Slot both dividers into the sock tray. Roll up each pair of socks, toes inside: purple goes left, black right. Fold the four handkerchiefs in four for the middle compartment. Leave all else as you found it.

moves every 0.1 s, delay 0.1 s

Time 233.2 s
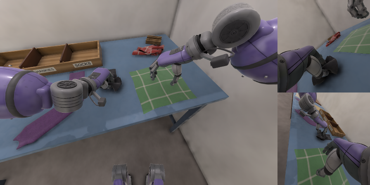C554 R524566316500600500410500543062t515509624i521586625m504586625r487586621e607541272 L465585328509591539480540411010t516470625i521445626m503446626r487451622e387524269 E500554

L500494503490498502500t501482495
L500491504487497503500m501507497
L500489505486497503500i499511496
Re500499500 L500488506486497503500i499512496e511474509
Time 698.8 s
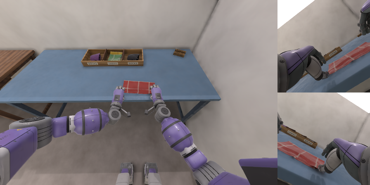C554 R522634351489574566503434575037t515521624i521573625m504573625r487573622e562603236 L470636348503571571497571429029t515475624i521431625m504431625r487430622e410581268 E500554

R495491499497500499500t500497500i500503500m500503500r500503500 L490495482503499500500
R495491499497501499500t500494500i500505500m500505500r500505500 L491496482503499500500
R496490500497501498500t500497500i500503500m500503500r500503500 L491496483503499500500t500501500i500499500m500499500
R495490500497500498500t500494500i500506500m500506500r500506500 L491495482503499500500e490497493
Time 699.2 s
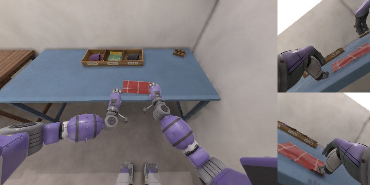C554 R520630351491578562502438578047t515516624i521578625m504578625r487578622e565602239 L466633341502567574498574433030t515475624i521431625m504431625r487430622e405581263 E500554

R496491499497500498500t500497500i500503500m500503500r500503500 L491495483503499500500
R496492499t500494500i500505500m500505500r500505500 L492496485502499500500
R496492500498500499500t500497500i500502500m500502500r500502500 L493496486502499500500
R497495500498501499500t500496500i500504500m500504500r500504500 L495498489
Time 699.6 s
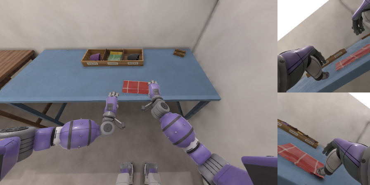C554 R519626350493580559501440580057t515510624i521583625m504583625r487583622e566602241 L462631334501565576499576435031t515476624i521430625m504430625r487430622e401579260 E500554

R498496500499500499500 L497499493501500500500
L498499496
hold
hold
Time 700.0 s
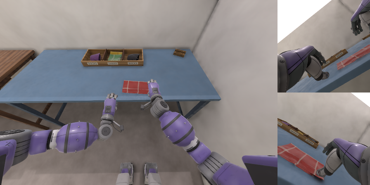C554 R518625350494581559500441581062t515508624i521585625m504585625r487586622e567602242 L461631332501564577499577436031t515476624i521430625m504430625r487430622e400579258 E500554

R503501497501501499500t500501500i500499500m500499500r500499500 L504500505498501500500t500502500i500499500m500499500r500498500
R505501494502501499500t500502500i500498500m500498500r500498500 L508499509495503501500t500503500i500497500m500497500r500496500
R506501491503501499500t501506500i500497500 L512498513492505501500t501505500i500495500m500495500r500495500
R508502489503501499500t500502500m500498500 L515497517490507501500t501503500i500497500m500497500r500497500
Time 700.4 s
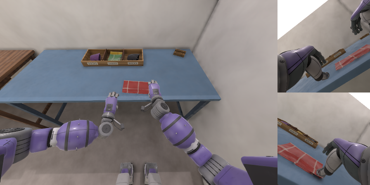C554 R520626348496579561500439579058t515511624i521583625m504584625r487584622e567602238 L465630335503569572496572431037t515479624i521427625m504427625r487427622e400578261 E500554

R509503489504501499500t500504500i500498500r500498500 L516497518489508501500t500505500i500495500m500495500r500495500
R510503489504502499500t500509500i500494500m500496500r500496500 L516498518490507502500t500503500i500498500m500498500r500498500
R509503488504502499500t500499500i500499500m501500500 L516498518490507502500t500506500i500494500m500494500r500494500
R509503489504501498500t500505500i500496500m500497500r500496500 L517497518489507501500t500502500i500498500m500498500r500498500
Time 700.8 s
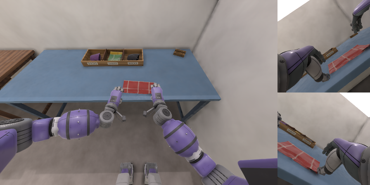C554 R524627343498576565501435576048t515517624i521579625m504581625r487581622e567602230 L472630342509580560486560422046t515484624i521423625m504423625r487422622e401574267 E500554

R509503489504501498500t500499500i500499500 L517497519489507501500t500506500i500494500m500494500r500493500e506486522
R509503489504501499500t500503500i500498500m500499500r500497500 L517498519489508501500t500502500i500498500m500498500r500498500e507485524
R509503490503501499500t501509499i500494500m500497500 L516499518489509503500t500507500i500493500m500493500r500493500
R508503491503501499500t500499500i500499500m500499500 L516499518490510504500t500502500i500498500m500498500r500499500
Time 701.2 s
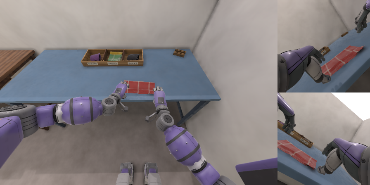C554 R528628338501572569501431572043t515519624i521576625m504579625r487578622e567602223 L480630350512589544474546415056t515489624i521417625m504417625r487417622e405568277 E500554

R508502492503501500500t500504500i500497500m500497500 L515499519491510505500t500507500i500494500m500494500r500494500
R507503492502500500500t499497500i500501500m500497500r500498500 L516500519490511505500t500502500i500498500m500498500r500498500
R507503492502500500500e506497493 L516500519490511505500t500507500i500493500m500493500r500493500
R508502493503500500500t500499500i500499500m500498500r500498500 L516500520490511505500t500502500i500498500m500498500r500498500
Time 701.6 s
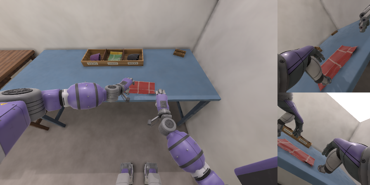C554 R531629335501569572501428569041t515520624i521575625m504576625r487576622e568601219 L487630358511595529457531415067t515494624i521412626m504412625r487411622e412560289 E500554

R507503493503500500500m500498500 L516501519490511505500t500507500i500494500m500494500r500494500
R507503492502500500500t500501500i500498500m500498500r500498500 L517501518490512505500t500502500i500498500m500498500r500498500
R508502492502500500500t500505500i500497500 L518501518490512505500t500507500i500493500m500493500r500493500
R507502493503500500500t500501500i500499500 L515500518491510505500
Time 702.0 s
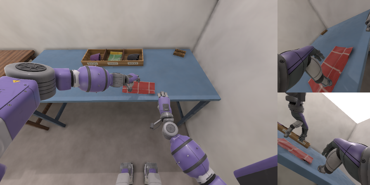C554 R534630332501567574501426567038t515520624i521573625m504574625r487574622e570600217 L493631364508599515442517420076t515499624i521407626m504408625r487407622e422550299 E500554

R504502496 L508497513
L502497506e508495503
L499502499499500500500e492511497
Le489516495
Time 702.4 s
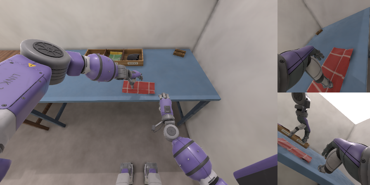C554 R536630330501565576501424565037t515521624i521573625m504573625r487574622e572600215 L496630368505599509437510423086t515504624i522402626m504403625r487402622e434540305 E500554

Le489517493
Le490518492
Le490520491
Le492521491
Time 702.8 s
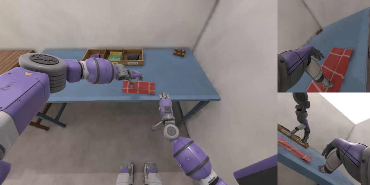C554 R536630331501565576501424565037t515521624i521573625m504573625r487574622e572600215 L496630368505600508437510423086t515504624i522402626m504403625r487402622e430548302 E500554

Le493521490
R501500499t500501500i500499500 L501502501499501500500t500503500i499498500m500497500r500497500e499518492
R502501498t501500500i501500500m500499500 L504509506497506502500e515510501
R503501497501500500500 L507514511496510504500i500497500m500497500e530508505
